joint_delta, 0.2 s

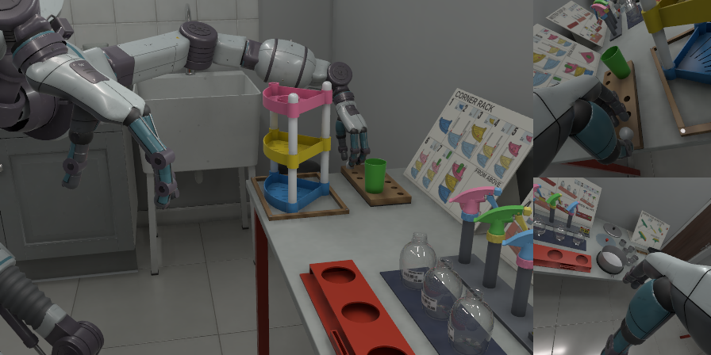R joints 106 65 -33 125 -105 105 -132, 614 -322 358, 0 0 -100, 100 0 0, 119, tips 21 -14 152, 30 130 154, 6 130 155. L joints -30 106 42 59 147 -61 -79, 701 754 56, 0 0 -100, -73 68 0, 34, tips 21 -31 153, 34 -85 155, 9 -86 154. Torso joints 322. Base. Camera 1031 -910 624, -32 88 -35, 94 34 -1

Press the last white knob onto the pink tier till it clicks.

Rt500500500 L486501502499509510491499t500500500i500500500m499501500 B500500500
